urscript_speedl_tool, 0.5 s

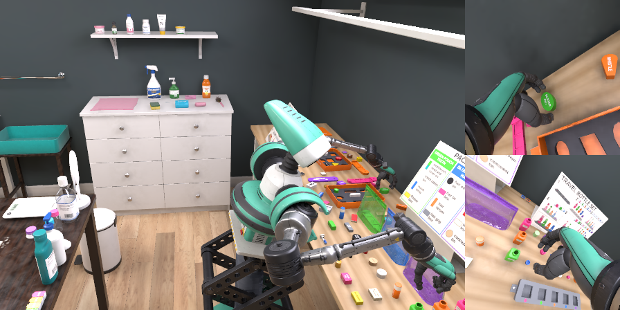R 567 752 780, -1 100 0, 100 1 -2, 35, tips 15 21 124, 24 72 126, 6 72 126, -10 40 66, -21 40 59. L 803 919 1646, 1 100 0, -98 0 -18, 59, tips 14 -10 124, 24 -84 125, 7 -84 125, -10 -40 66, -22 -40 59. Base. Camera 953, 1 42 91, 100 -2 0

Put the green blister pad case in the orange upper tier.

speedl(in_tool([0.000, 0.000, 0.000, 0.00, 0.00, 0.00]), a=5) # right
rq_move(163) # right
set_thumb([0.000, 0.000, 0.000]) # right
set_index([0.000, 0.000, 0.000]) # right
set_middle([0.000, 0.000, 0.000]) # right
set_ring([0.000, 0.000, 0.000]) # right
set_little([0.000, 0.000, 0.000]) # right
speedl(in_tool([0.000, -0.001, 0.038, 0.00, 0.00, -0.01]), a=5) # left
rq_move(93) # left
set_thumb([0.000, 0.000, 0.000]) # left
set_index([0.000, 0.000, 0.000]) # left
set_middle([0.000, 0.000, 0.000]) # left
set_ring([0.000, 0.000, 0.000]) # left
set_little([0.000, 0.000, 0.000]) # left
set_base([0.000, 0.000, 0.000])
